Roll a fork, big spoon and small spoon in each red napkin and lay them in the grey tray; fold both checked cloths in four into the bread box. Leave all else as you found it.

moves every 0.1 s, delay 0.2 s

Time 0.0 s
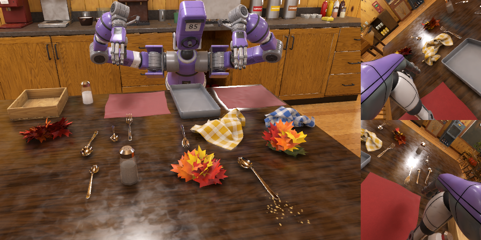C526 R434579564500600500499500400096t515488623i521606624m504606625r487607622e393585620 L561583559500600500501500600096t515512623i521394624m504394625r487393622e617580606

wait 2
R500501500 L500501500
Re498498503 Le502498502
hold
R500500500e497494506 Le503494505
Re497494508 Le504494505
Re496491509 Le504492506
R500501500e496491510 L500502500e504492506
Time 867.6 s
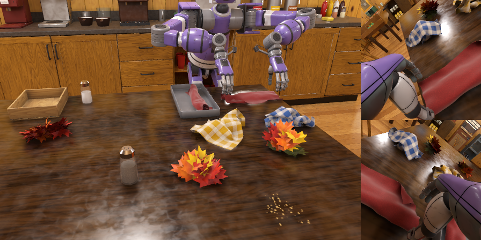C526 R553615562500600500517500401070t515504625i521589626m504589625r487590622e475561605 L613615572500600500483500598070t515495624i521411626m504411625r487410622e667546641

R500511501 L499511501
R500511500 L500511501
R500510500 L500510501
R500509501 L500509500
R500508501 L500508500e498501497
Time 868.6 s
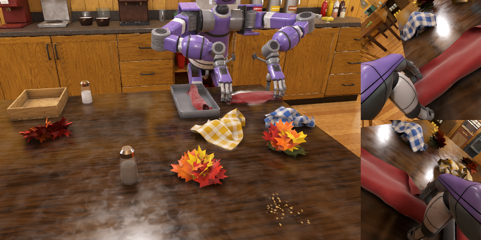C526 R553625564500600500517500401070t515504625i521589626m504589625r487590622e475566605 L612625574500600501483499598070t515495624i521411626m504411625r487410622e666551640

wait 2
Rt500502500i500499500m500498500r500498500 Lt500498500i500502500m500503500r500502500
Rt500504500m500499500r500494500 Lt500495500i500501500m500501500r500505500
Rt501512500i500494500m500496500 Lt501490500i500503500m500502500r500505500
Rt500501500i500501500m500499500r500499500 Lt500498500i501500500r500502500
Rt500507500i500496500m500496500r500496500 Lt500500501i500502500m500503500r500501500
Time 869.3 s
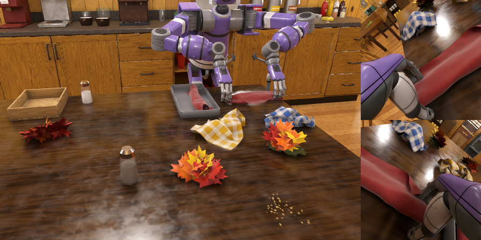C526 R553625564500600500517500401067t515506624i521588626m504588625r487588622e475566605 L612625574500600501482499598067t515494624i521412626m504412625r487412622e666551640

Rt500498500i500499500m500498500r500500499 Lt500499500i500501500m500501500r500503500
Rt500501500i500499500m500498500r500498500 Lt500492500i500504500m500502500
Rr500498500 Lt500498500i500504500m500504500
Rt500506500i500497500m500498500r500496500 Lt500499500i500501500m500501500r500502500
Rt500501500i500499500r500499500 Lt500493499i500504500m500503500r500504500
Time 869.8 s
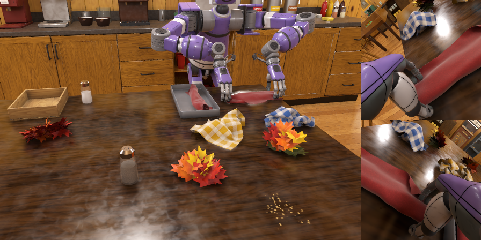C526 R553625564500600500517500401058t515511625i521584626m504584625r487584621e475566605 L612625574500600501482499598059t515488624i521414626m504414625r487417622e666551640

Rt500503500r500498500 Lt501486498i500507499m500504499
Rt500497500i500499500m500499500r500502500 Lt501489499m500504500
Rt500500499i500498500m500497500r500499500 Li500505500m500505500r500504500
Ri500496500 Lt500499500m500504500r500505500
Rt500503500i500499500m500499500r500496500 Lt499501500r500505500
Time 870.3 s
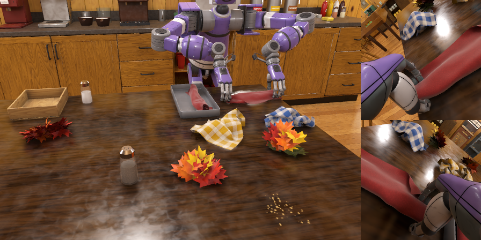C526 R553625564500600500517500401054t515514625i521584626m504583625r487581622e475566605 L612625574500600501482499598040t516476623i521422625m504420624r487421622e666551640

Rt500510500i500496500m500498500r500496500 Lm500502500r500504500
Rt500502500i500496499m500497500r500498500 Lt499502501r500503500
Rt500504500r500496500 Lt500503501r500501500
Rt500497500i500498500r500501500 Lt500505501i500499500m500500501r500497500
Rr500501500 Lt500506500m500499500r500495500
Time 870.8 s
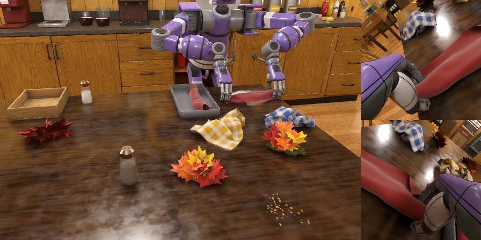C526 R553625564500600500517500401044t515520624i521578626m504579625r487577622e475566605 L612625574500600501482499598037t515476623i521424625m504424625r487428622e666551640

Lt500505500m500499500
hold
Rt500502500i500498500m500497500r500497500 Lt500499500i500502500m500502500r500501500
Rt500504500m500499500r500494500 Lt500494500i500503500m500501500r500505500
Rt500511499i500494499m500497500r500494500 Lt501488498i500506499m500503499
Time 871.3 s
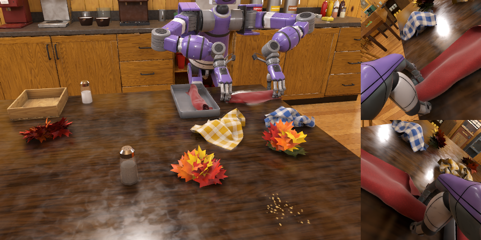C526 R553625564500600500517500401045t515517624i521576626m504577625r487578622e475566605 L612625574500600501482499598044t515482624i521424625m504423625r487423622e666551640

Rt500502500i500498500m500499500r500498500 Lt501484497i500508498m500504499r500505500
Rt500505499i500496499m500497499r500496500 Lt501490498i500506499r500504500
Rt500503500i500496500m500497500r500496500 Lt500498500i500502500m500502500
Rt500505500m500497500r500496500 Lt499503501m500501501r500503500
Rt501507499i500495500m500496500r500497500 Lt499505502i500499501r500501500
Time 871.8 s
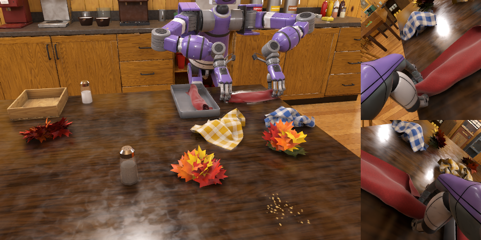C526 R553625564500600500517500401033t515524624i521571625m504573625r487571622e475566605 L612625574500600501482499598022t516467622i521432624m504428624r487430622e666551640

Rt501509498i500494499m500495499r500497500 Lt499507502r500499500
Rt501509498i500494499m500495499r500496500 Lt500502501r500502500
Rt500507499i500494499m500496500r500496500 Lt501493499i500504500m500502500
Rt500508498i500494499m500496500 Lt501483496i500508498m500505499r500503500
Rt500510497i500493498m500495499r500497500 Lt502477492i499513496m500507498r500502500
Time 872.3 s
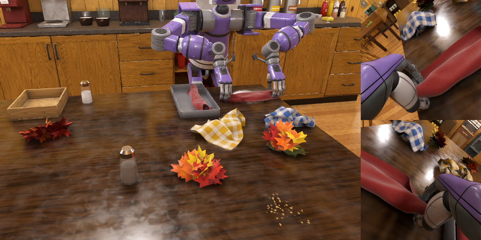C526 R553625564500600500517500401016t516534622i521564624m504567624r488565622e475566605 L612625574500600501482499598029t515473624i521431625m504429625r487432622e666551640

Rt501511496i500492498m500495499r500497500 Lt502481493i499511497m500507498r500503500
Rt501510497i500492498m500495499r500497500 Lt501488495i500508498m500506499r500503500
Rt501511496i500491497m500496499r500497500 Li500508498r500503500
Rt501511496i499490497m500496499r500497500 Lt501491497i500509497m500503500r500503500
Rt501512495m500496499r500497500 Li499510497m500503499r500503500
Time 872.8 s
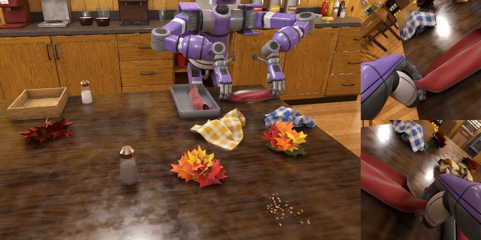C526 R553625564500600500517500401002t516543620i521559624m504560623r488560622e475566605 L612625574500600501482499598001t516454619i521439624m504438623r487437622e666551640

Ri499489496m501496499 Lt501490496
Rt502513495i500488496m501496499r500498500 Lt501490496i500512497m501503499r500502500
R500501500
Rm500496499 Lt502489495i500512496
Rt502514494i499487496m500496499r500498500 Lt501488495i499512496m500504499r500502500
Rm500496499
